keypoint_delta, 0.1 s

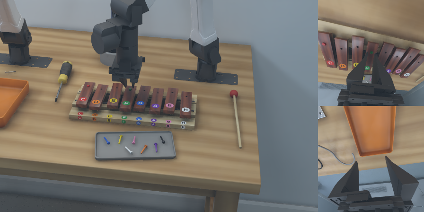R -453 689 1182, -1 100 -3, 99 1 -11, 75. L -54 754 1288, 1 100 -2, 100 -1 -9, 18. Camera 816, 2 54 84, 100 -4 0

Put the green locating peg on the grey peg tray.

R500500500 L501506501501500501501500501
